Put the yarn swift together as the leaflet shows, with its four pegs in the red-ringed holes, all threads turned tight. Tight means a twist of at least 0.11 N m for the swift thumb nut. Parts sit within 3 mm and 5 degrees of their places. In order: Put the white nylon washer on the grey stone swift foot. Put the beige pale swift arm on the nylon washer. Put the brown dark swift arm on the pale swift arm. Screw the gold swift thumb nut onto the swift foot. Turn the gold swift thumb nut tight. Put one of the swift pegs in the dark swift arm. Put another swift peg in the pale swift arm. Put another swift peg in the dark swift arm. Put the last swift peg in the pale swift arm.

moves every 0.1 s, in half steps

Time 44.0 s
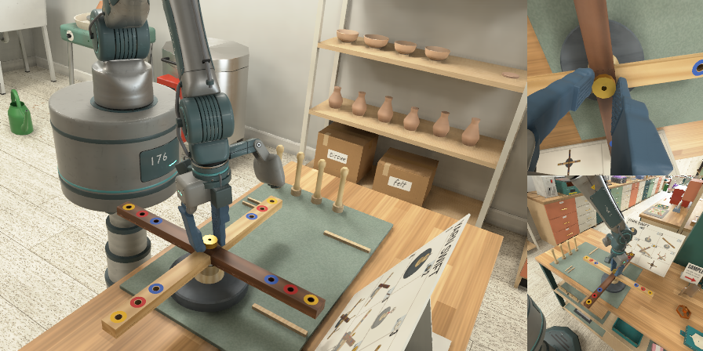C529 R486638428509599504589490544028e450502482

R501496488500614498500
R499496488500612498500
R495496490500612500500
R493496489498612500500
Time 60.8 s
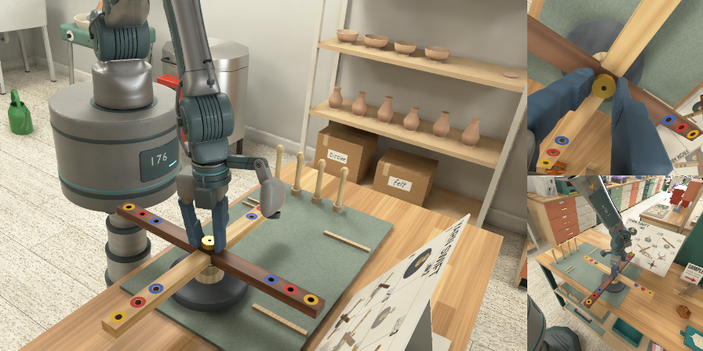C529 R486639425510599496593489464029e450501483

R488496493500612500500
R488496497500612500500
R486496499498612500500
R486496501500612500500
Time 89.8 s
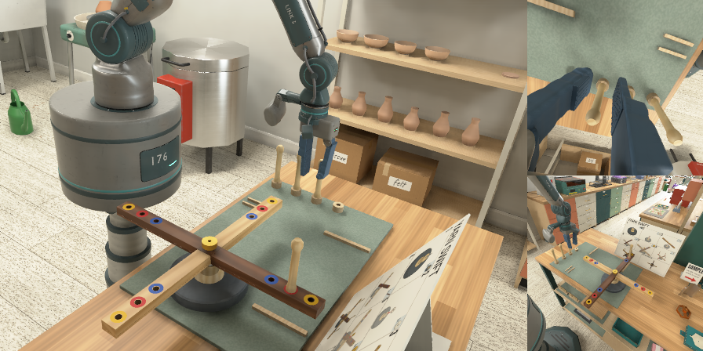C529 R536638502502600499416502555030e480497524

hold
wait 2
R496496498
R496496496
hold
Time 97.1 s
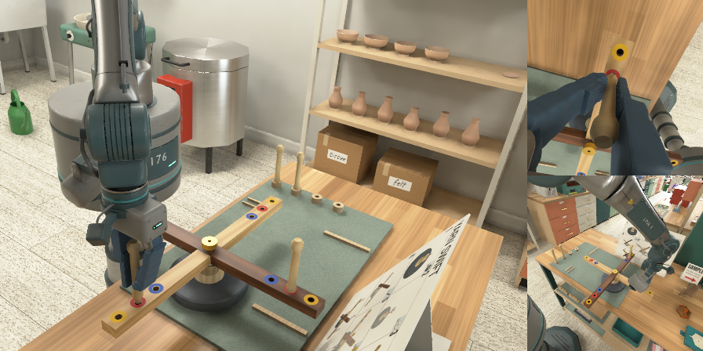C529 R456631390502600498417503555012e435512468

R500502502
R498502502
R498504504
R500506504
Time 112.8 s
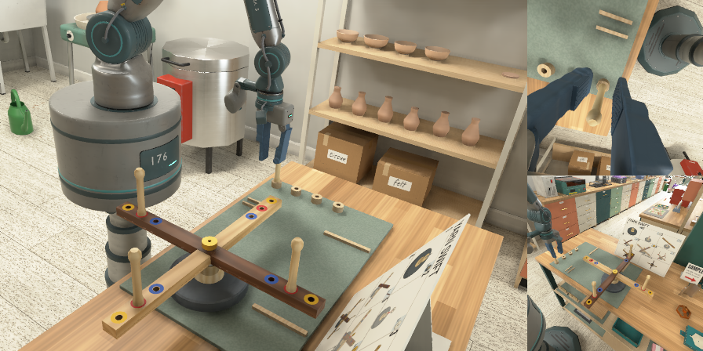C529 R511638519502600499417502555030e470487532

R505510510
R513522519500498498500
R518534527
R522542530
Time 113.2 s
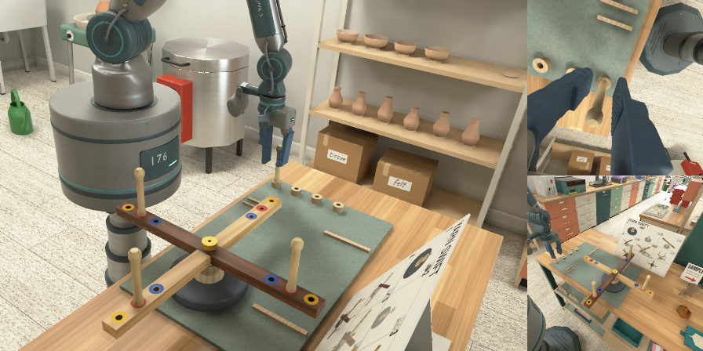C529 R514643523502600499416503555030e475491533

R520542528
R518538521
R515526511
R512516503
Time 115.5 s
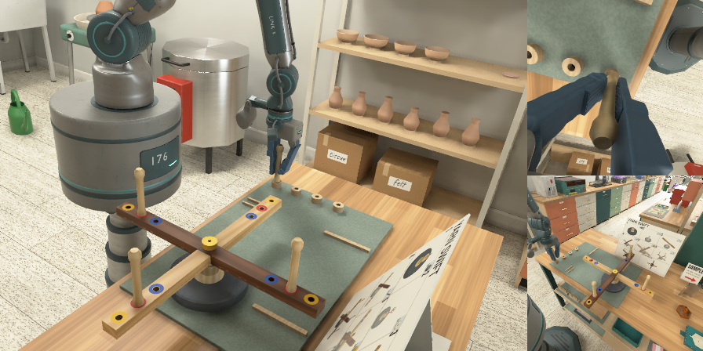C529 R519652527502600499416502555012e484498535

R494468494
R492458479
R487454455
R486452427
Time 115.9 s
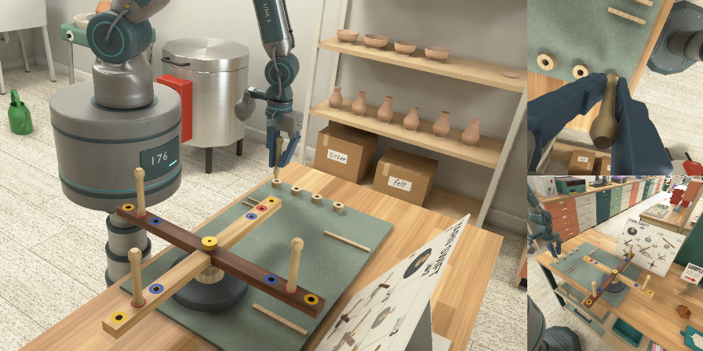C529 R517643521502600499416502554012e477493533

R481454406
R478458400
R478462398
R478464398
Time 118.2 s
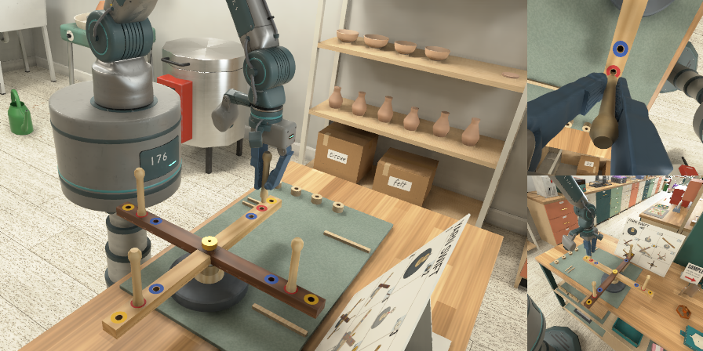C529 R507628465502600499417503555012e460490507

R494516498
R496510500
R498506502
R498504502
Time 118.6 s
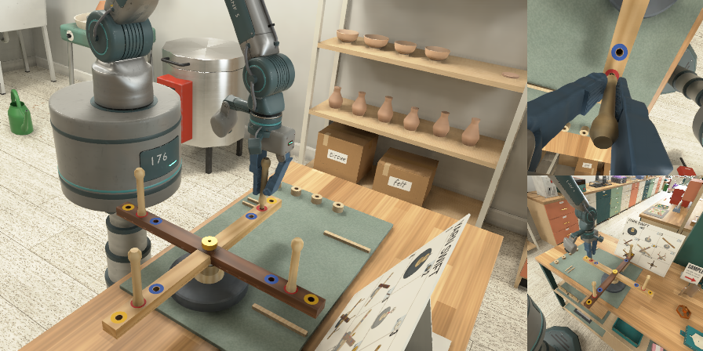C529 R507631464502600499416502554012e461491505

R500504502
R500504504
R500504502
R498506502
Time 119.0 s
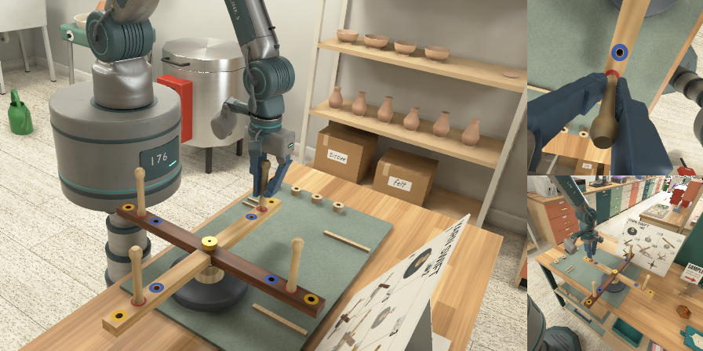C529 R507632464502600499416502554012e462492505

R498506502
R498506502
R500506502
R500506502
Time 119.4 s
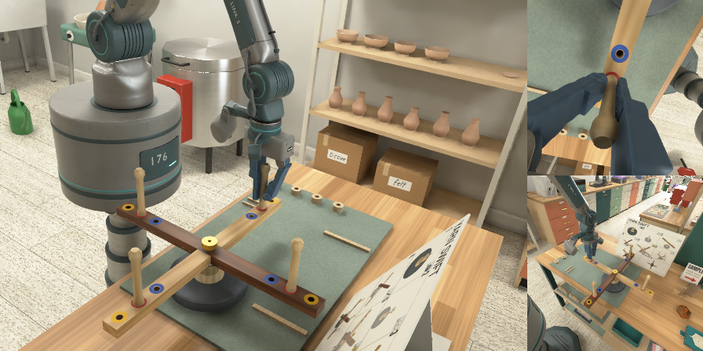C529 R507634464502600499416502555012e463493504

R498504502
R498500502
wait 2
R500498502500500500533
hold
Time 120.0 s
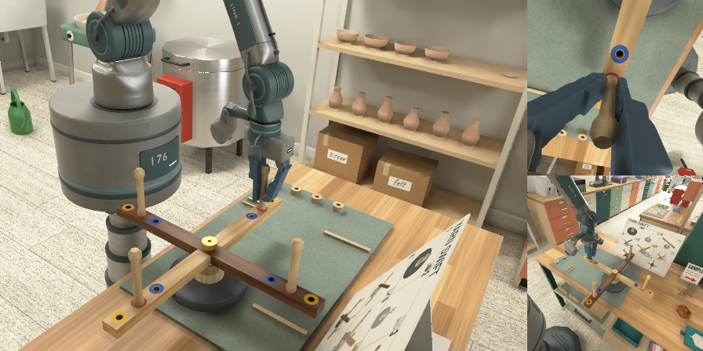C529 R507635464502600499416502555012e463493504

hold
hold
hold
hold
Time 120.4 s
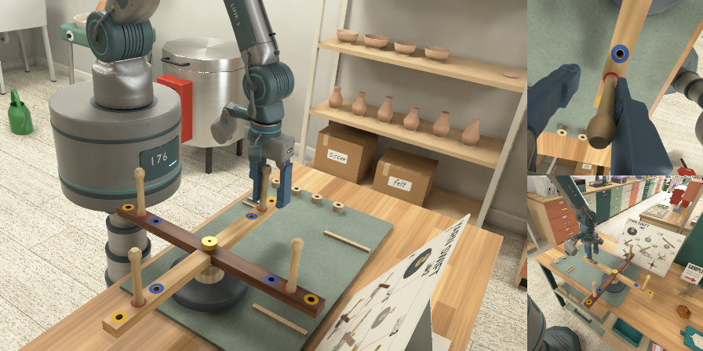C529 R507635464502600499416502554045e463493504

R499494510
R502486526
R509480541
R519474546
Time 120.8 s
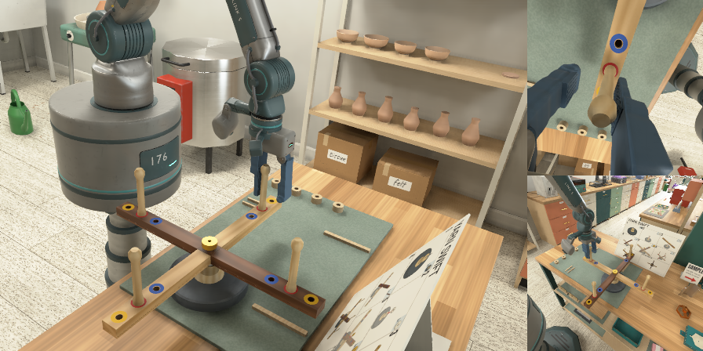C529 R508633469502600499416502555045e463491507

R521456538
R516430527
R507408517
R503396512
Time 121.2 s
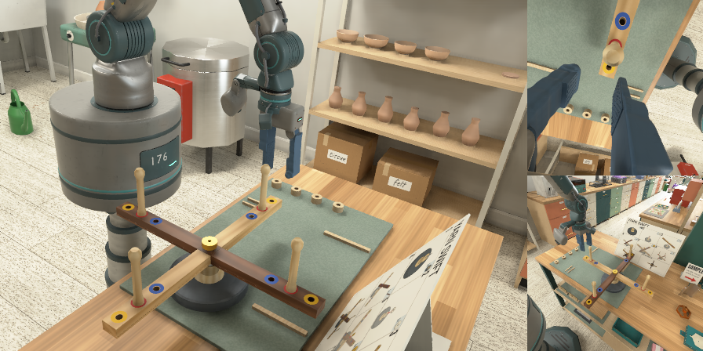C529 R511622475502600499416502555045e458485515

R501392508
R501394508
R502406506
R500426506
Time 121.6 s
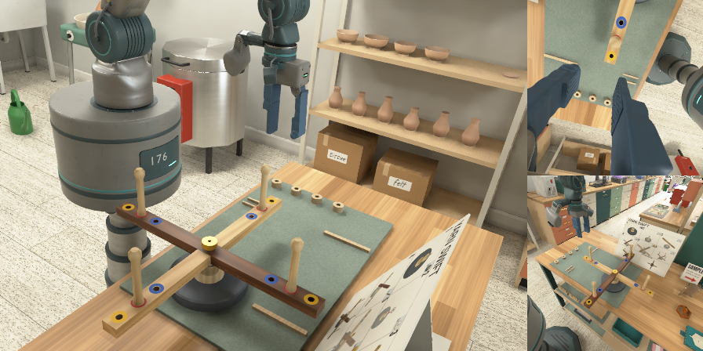C529 R512598476502600499416502555045e448478523

R500454504
R500480502
hold
hold
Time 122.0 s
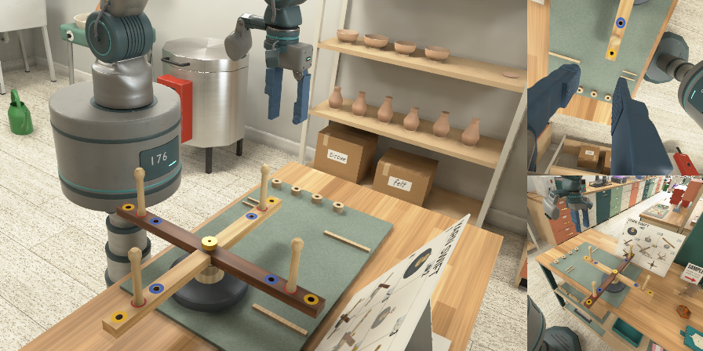C529 R512592477502600499416502554045e445477525

hold
R479496514
R460494529
R436490543
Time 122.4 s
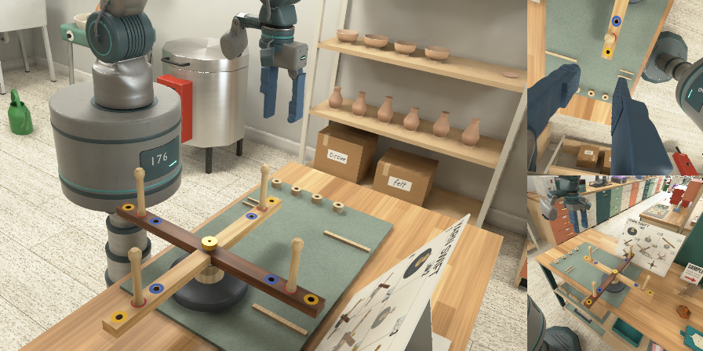C529 R509592479502600499416502554045e442475528

R422490552
R417490556
R422490554
R438492543
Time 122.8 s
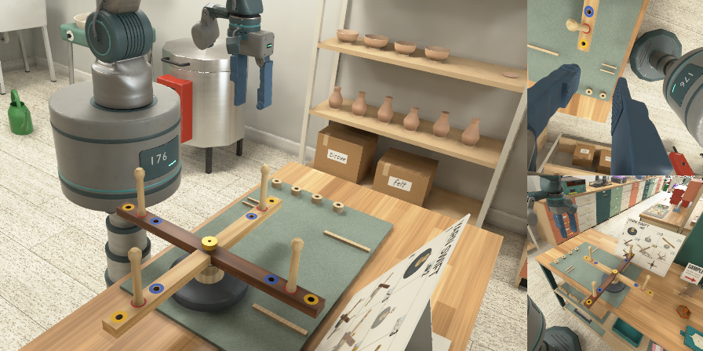C529 R492590490502600499416503554045e428470538

R456494531
R477498514
R492498505
hold
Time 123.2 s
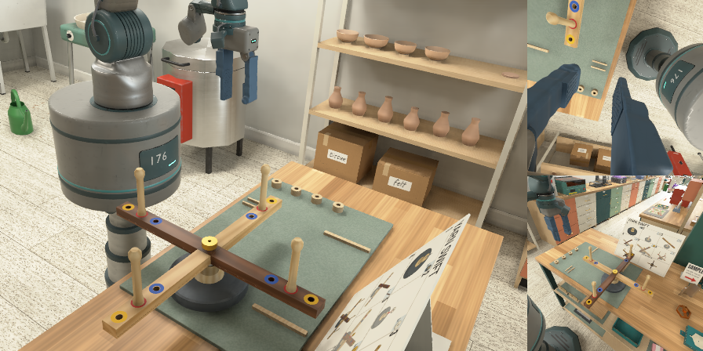C529 R486590494502600499416502554045e423470541

R498498502
hold
hold
hold
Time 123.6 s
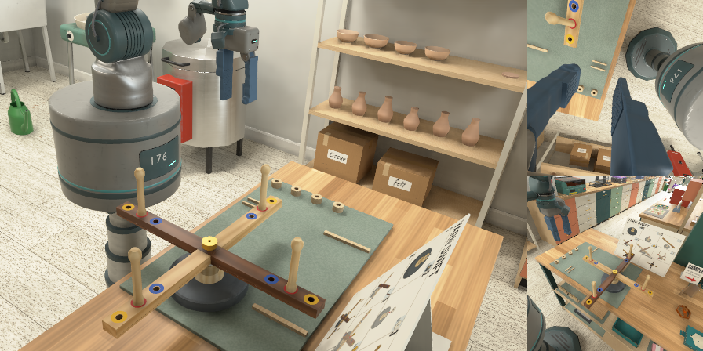C529 R486590494502600499416502554045e423470541

hold
hold
hold
hold
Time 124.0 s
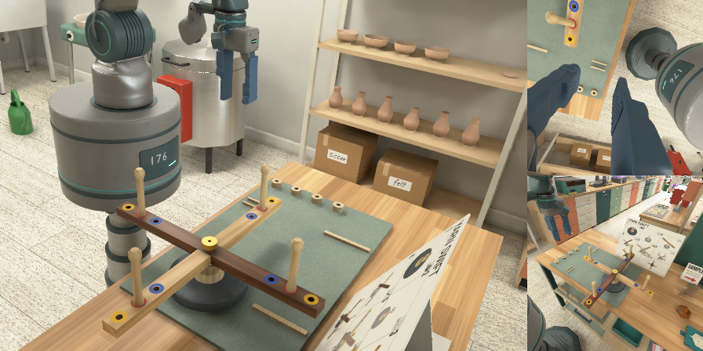C529 R486590494502600499416502554045e423470541

hold
hold
hold
hold
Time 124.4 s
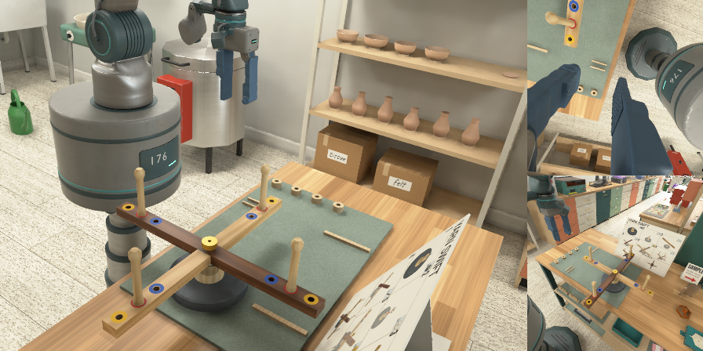C529 R486590494502600499416502554045e423470541

done
